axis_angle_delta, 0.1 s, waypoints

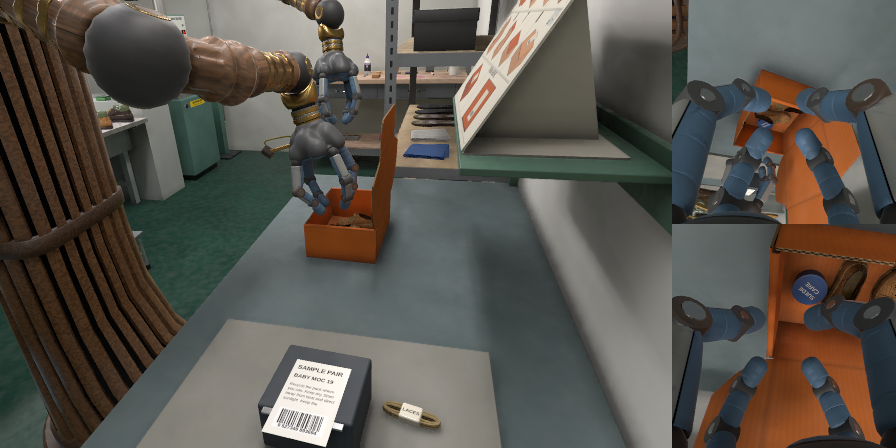R 626 -30 140, 27 -9 -96, 70 70 13, 57, tips 0 -37 179, 39 0 179, 0 39 178, -38 0 179. L 598 323 249, 10 -29 -95, 47 86 -22, 40, tips 0 30 179, 30 0 179, 0 -30 179, -30 0 179. Base. Camera 757 -877 500, -13 89 -44, 99 13 -4

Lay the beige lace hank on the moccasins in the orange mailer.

right position: -2.3 -9.8 0.0; rotation: -0.06 0.27 0.96 8.2; gripper: 5.5; thumb: 0.0 0.0 0.0; index: -0.1 0.0 0.0; middle: 0.0 -0.1 0.0; ring: 0.1 0.0 0.0
left position: 0.0 0.1 0.0; rotation: 0.99 0.05 0.15 0.1; gripper: 4.0; thumb: 0.0 0.1 0.0; index: 0.0 0.0 0.0; middle: 0.0 -0.1 0.0; ring: 0.0 0.0 0.0
base: 0.1 0.0 0.1
